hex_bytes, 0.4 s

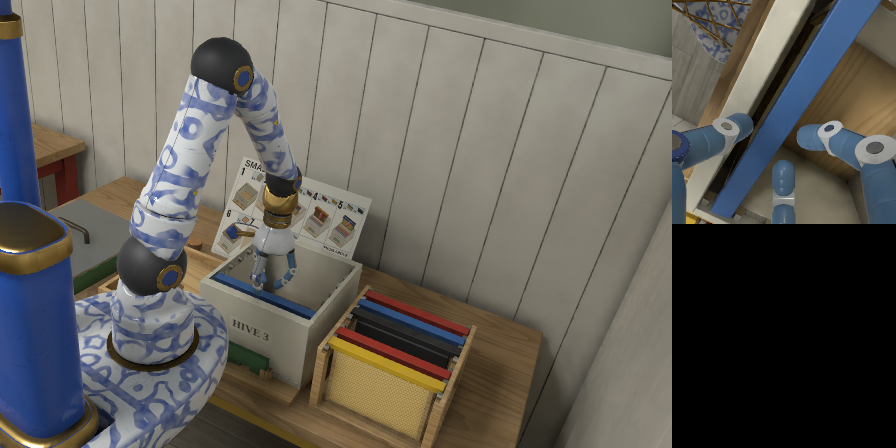R -45 774 1072, -5 100 -8, 42 9 91, 34, tips 0 -35 147, 16 11 145, -18 10 144. Base. Camera 1714, 7 49 87, 99 -14 0

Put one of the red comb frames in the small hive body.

8007F97D5800800800B408008467FD85382380F7D482480F800800800
